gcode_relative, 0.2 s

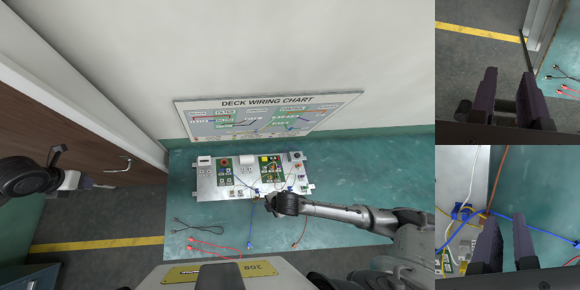R 190 -253 108, -1 2 -100, -94 -34 0, 15. L 300 450 337, 0 0 -100, 0 -100 0, 24. Base. Head -4 69. Camera 216 -4 852, 36 -2 -93, -6 -100 0

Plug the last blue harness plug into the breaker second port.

T1 G91 G1 X6.2 Y-24.7 Z-13.1 A-0.4 B0.0 C-12.8 S14.7
